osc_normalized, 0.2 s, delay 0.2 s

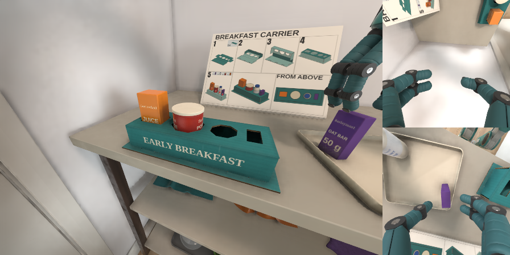R 474 -166 112, -1 4 -100, -38 92 4, 52, tips 0 -35 145, 12 34 146, -12 34 146. L 567 192 436, 21 53 -82, -98 12 -18, 49, tips 0 34 131, 12 -32 132, -12 -33 132. Base. Head 20 28. Camera 188 31 171, 83 30 -47, 34 -94 0

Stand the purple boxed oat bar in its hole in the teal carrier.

[-0.001, -0.002, -0.032, -0.001, 0.000, -0.014, 0.25, 0.000, -0.023, 0.007, 0.000, 0.015, 0.007, 0.000, 0.014, 0.007, 0.000, 0.000, 0.000, 0.000, 0.000, 0.000, 0.21, 0.000, 0.000, 0.000, 0.000, 0.000, 0.000, 0.000, 0.000, 0.000, 0.000, 0.000, 0.000, 0.000, 0.000]
